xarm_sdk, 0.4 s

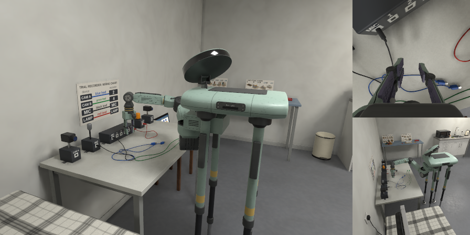R 736 -154 101, 1 0 -100, -48 -88 -1, 37. Base. Camera -160 1100 598, 38 -89 -25, -92 -40 2
arm.set_servo_cartesian([736.4, -153.7, 100.7, -179.4, -0.7, -28.5])
arm.set_gripper_position(263)
base.move(0.0, 0.0, 0.0)

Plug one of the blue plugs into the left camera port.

arm.set_servo_cartesian([685.0, -179.7, 97.8, -179.6, 0.0, -47.6])
arm.set_gripper_position(284)
base.move(0.2, 0.0, 0.0)
